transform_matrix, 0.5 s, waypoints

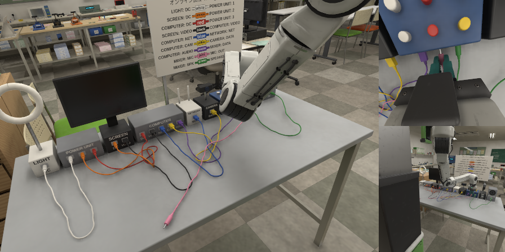R 822 -191 850, 21 -1 -98, -1 -100 1, 12. Base. Camera 38 461 1371, 76 -37 -53, -48 -88 -7
matrix: 0.977 -0.008 0.213 0.822 -0.006 -1.000 -0.009 -0.191 0.213 0.008 -0.977 0.850; gripper: 0.012
base: 0.000 0.000 0.000

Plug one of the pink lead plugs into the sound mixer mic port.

matrix: 0.977 -0.008 0.214 0.835 -0.006 -1.000 -0.010 -0.190 0.214 0.008 -0.977 0.851; gripper: 0.007
